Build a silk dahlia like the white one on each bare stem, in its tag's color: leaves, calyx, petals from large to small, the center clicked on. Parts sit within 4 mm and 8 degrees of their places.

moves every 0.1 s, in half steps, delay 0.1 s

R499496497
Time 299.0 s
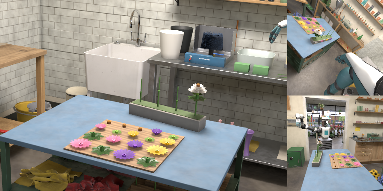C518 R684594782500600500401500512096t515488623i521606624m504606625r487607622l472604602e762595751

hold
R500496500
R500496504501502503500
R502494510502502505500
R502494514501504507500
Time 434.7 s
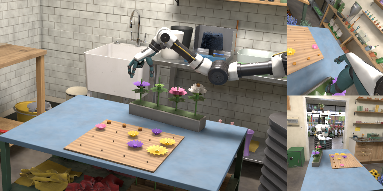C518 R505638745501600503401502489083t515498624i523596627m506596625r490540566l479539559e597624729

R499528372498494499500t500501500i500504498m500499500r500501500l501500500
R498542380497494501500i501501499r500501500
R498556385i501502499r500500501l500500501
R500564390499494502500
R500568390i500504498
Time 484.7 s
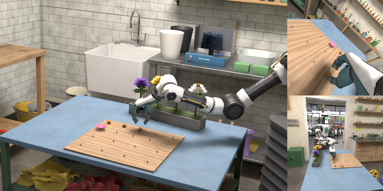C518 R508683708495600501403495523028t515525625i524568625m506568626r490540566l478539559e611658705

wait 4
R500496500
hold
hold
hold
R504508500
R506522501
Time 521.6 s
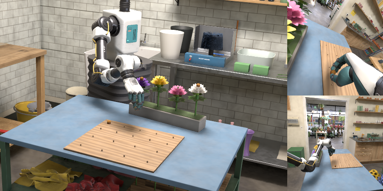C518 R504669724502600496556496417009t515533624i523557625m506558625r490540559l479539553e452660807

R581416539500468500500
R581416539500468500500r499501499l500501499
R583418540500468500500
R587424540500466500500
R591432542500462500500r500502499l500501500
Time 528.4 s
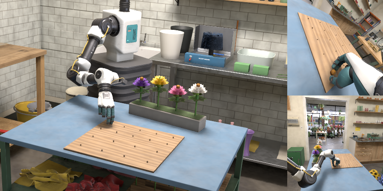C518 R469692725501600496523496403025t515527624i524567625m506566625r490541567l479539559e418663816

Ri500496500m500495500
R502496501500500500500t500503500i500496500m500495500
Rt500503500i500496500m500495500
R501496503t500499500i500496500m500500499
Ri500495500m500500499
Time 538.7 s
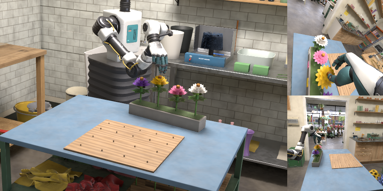C518 R528633758502600496539496408028t532534624i525580627m507573627r490540569l479539560e498650823

Rt521558457i501549474m497570475r493594533l481562538
Rt496547462i500527479r494595497l480580512
Rt489527478l487560490
Rt492508494i499501500m500504496l496524487
Rt498493506i493478519m499479514r500496503l500503497
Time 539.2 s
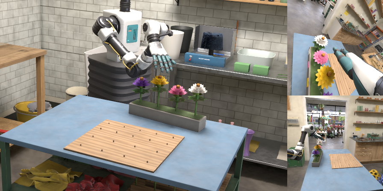C518 R529634758502600496539496408030t561601575i527642599m504651605r482642601l459616592e498650823

Rt493478513i490444529m499431519r502455521l502483509
Rt482465512i492420523m501401487r506411504l511442508
Rt469457501i497431508m503418458r507410466l517425480
Rt472464493i500463498m503460455r505443450l515443463
Rt480475493r502483464l509478465
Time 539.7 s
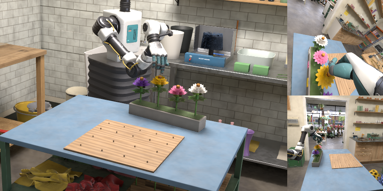C518 R528633758502600496539496408000t537562587i517558627m505547591r489546592l471547589e498650823

Rt492490496m500498493l504497484
Rt497497498i501496499m500500495r500500494l501499494
R506492492502494501500t499499499i500497499l500500495
R514488474504482502500
R521484459504474502500t497499499l500501498
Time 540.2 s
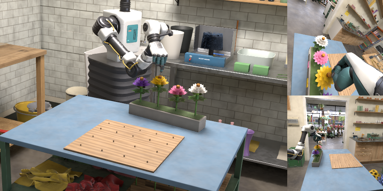C518 R529633756501600497541497409000t523545581i517549625m506544575r490540567l477538561e498649822

R523482455505472503500
R517484468504480502500
R509490486
hold
hold
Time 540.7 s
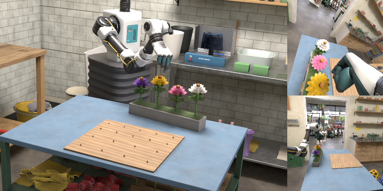C518 R533631748500600500556500417000t521544581i517548625m506544574r490540567l478539559e495642812

B499501499
B495506495
B487515489
B482523484
B481523484
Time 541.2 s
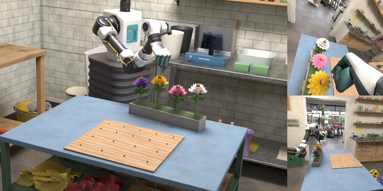C518 R530632750500600501554501416000t521544581i517548625m506544574r490540567l478539560e495642816

B488515490
R500500496
hold
hold
hold
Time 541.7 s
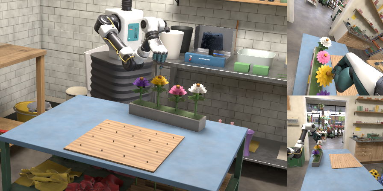C518 R528631758500600500552500414000t521544581i517548625m506544574r490540567l478539560e493642823

hold
hold
hold
hold
hold
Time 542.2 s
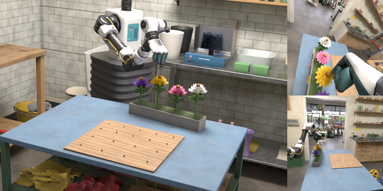C518 R528630758500600500552500415000t521544581i517548625m506544574r490540567l478539560e493642823

hold
R499514502
R498528504
R498534504
R499526502
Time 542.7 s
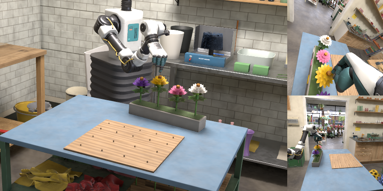C518 R528635757500600500552500414000t521544581i517548625m506544574r490540567l478539560e492644824

R499522502
R499520502
R498528504
R498534504
R498536504
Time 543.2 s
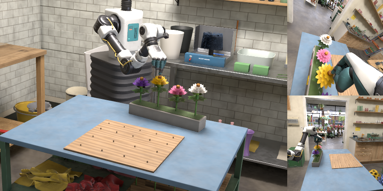C518 R528637757502600498552498414000t521544581i517546624m506544574r490540567l478539560e490647825

hold
hold
R500524504
R499514506i499503501
R500496504i499503501
R503478503503496503500i499503501
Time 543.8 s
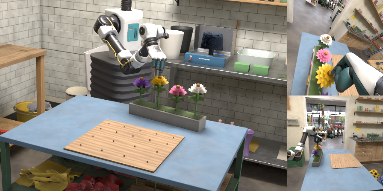C518 R528638757501600499552498414000t521544581i517547624m506544574r490540567l478539560e490647825

R519470493501488503500i500502501
R540472481499478502500
R561494468500466500500i500499500
R574514459500456500500
R575528457498454499500
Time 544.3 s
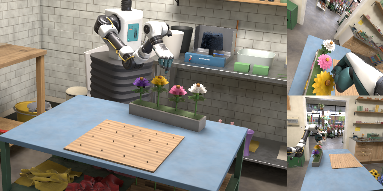C518 R535634753500600500564501423000t521544581i517548625m506544574r490540567l478539560e493639821

R566532462498458499500
R549526474499470497500
R534516485499480497500
R518506495
R504500500498496499500
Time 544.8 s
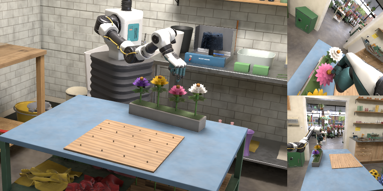C518 R550642744500600501585501447000t521544581i517548625m506544574r490540567l478539560e495629817

hold
hold
hold
R503508503
R504518506
R502524505
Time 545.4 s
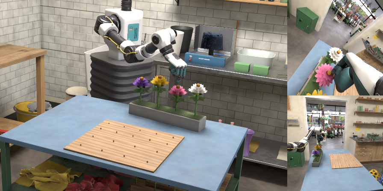C518 R550642743500600500585500448000t521544581i517548625m506544574r490540567l478539560e495628817

R500522504
R498526504i500499500
R498534504
R498536504i500502501
Ri500502501
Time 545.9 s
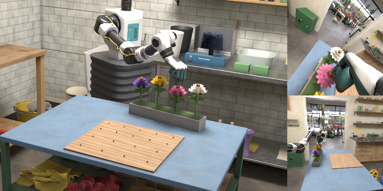C518 R551645743502600499585498447000t521544581i518546624m506544574r490540567l478539560e494631817

hold
Ri499504501
hold
R496528505i499504501
R496518505i499503501
R496502505
R496484505i499503501
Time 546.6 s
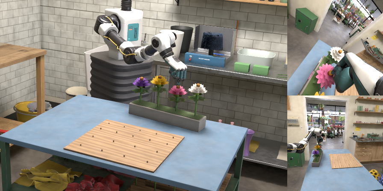C518 R551645743502600499585498447000t521543580i518545623m506544574r490540567l478539560e494630817

R480468500501496503500i499505502
R449454492498492499500i499504501
R419446489498488499500i500501500
R408444490500484500500
R411456512500482500500i500498499
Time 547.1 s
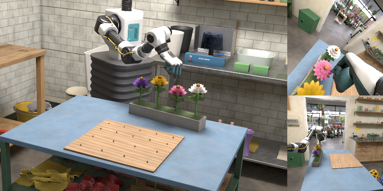C518 R542639741501600500587499452000t521544580i517549625m506544574r490540567l478539560e490629813

R418484548500480500500i500498499
R424512579501480503500i500498499
R422522592501482503500i500498500
R422528592502484501500
R425530587503484499500
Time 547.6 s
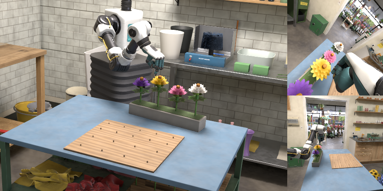C518 R523635751500600499594499465000t521544580i517546623m506544574r490540567l478539560e473642811

R434526576503486499500i500502501
R451518559502488501500
R472510538
R492504518
hold
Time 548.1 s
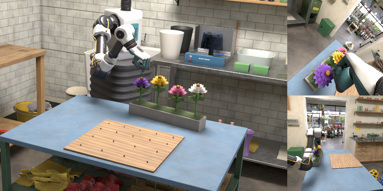C518 R506642769500600498597500477000t521544580i518547624m506544574r490540567l478539560e449653813

R503498503
hold
hold
R498506504
R498516504502500501500
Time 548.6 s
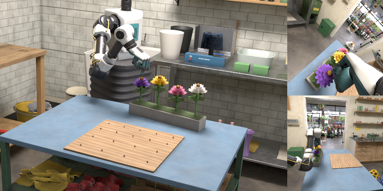C518 R506642769500600499597500477000t521544580i518547624m506544574r490540567l478539560e448653813

R500524504
R501522503
R500524504
R499532502i499503501
R499532502i499503501
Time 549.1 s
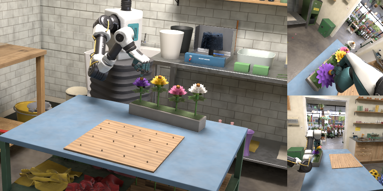C518 R506645770501600500597499477000t521544580i518545623m506544574r490540567l478539560e446655814

R497532501
Ri499505502
hold
Ri499507502
hold
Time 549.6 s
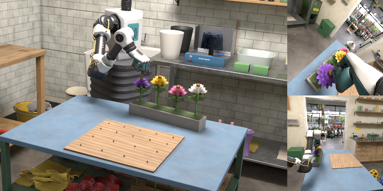C518 R506645770502600499597498477000t521544580i518543623m506544574r490540567l478539560e446655814

R497536501i498509503
Ri498511504
R497538501
R498538499i498508503
Ri498509503
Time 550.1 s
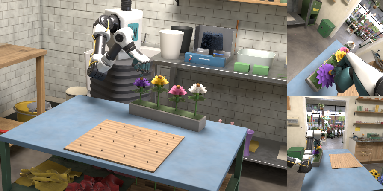C518 R506645770502600499597498477000t521543581i518544623m506544574r490540567l478539560e445655814

Ri498510503
Ri498511504
R497528501i497513504
R497514501i497514504
R497502501i498512503
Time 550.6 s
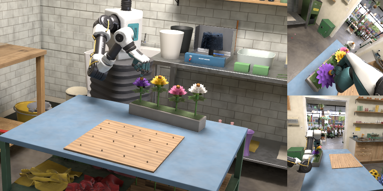C518 R506645770501600499597499477000t521544581i518545623m506544574r490540567l478539560e446655814

R500490500i498512503
R504488500i498511503
R506490501i499505501
R505500503i500497499
R501508503i501493498
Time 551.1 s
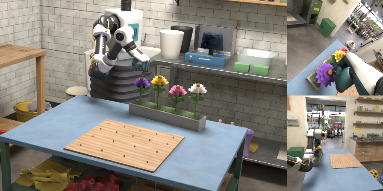C518 R506644769500600501597500477000t521544580i516554626m506544574r490540567l478539560e447654813

R498514504
R498518504
R498526504
R497534503
R497534503i500502501
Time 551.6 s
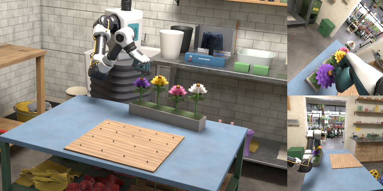C518 R506645769501600499597499476000t521544580i517547624m506544574r490540567l478539560e447655814

hold
hold
R495524502
R494512504
R497494503i500502501
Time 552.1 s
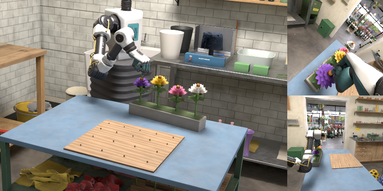C518 R506645769502600499597498477000t521544580i517548624m506544574r490540567l478539560e446655814

R495472502
R481442493
R462418487i500499500
R446414479
R440420477
